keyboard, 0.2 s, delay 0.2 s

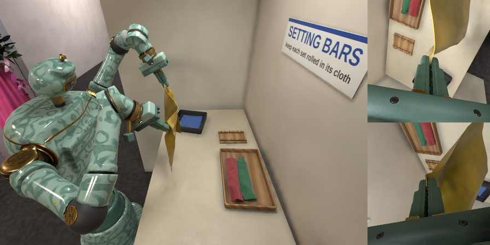R -90 385 529, 61 72 34, -79 59 18, 2. L -96 309 739, 41 91 -2, -91 41 3, 2. Base. Camera 786, -3 57 82, 100 5 0

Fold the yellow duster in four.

R> a8 r9 s10 k5 e2 x2 L> a3 f10 w1 l2 x2
